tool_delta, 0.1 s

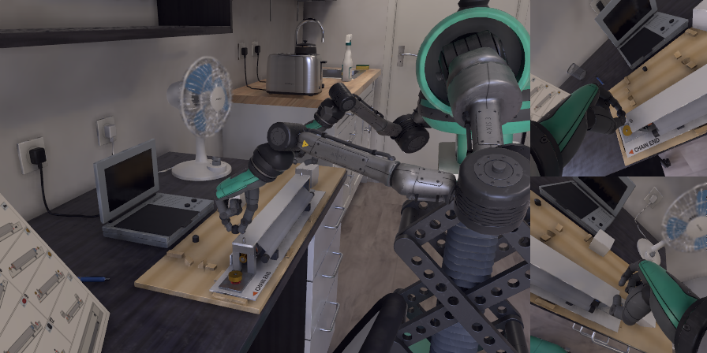R 101 388 1210, 1 100 -1, -94 1 34, 9, tips 17 30 107, 18 65 108, 6 43 74, -10 40 66, -22 39 59. L -53 387 812, 0 100 -1, 94 0 -34, 0, tips 15 -41 124, 16 -66 125, 7 -44 63, -10 -42 56, -22 -42 51. Base. Camera 511, 0 33 94, 100 0 0

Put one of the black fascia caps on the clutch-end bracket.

R500500500500500500499t500500501i499499500m500500500r500500500l501500500 L504508501499500500500t501490496i501510497r499498499l500500500 B500500500
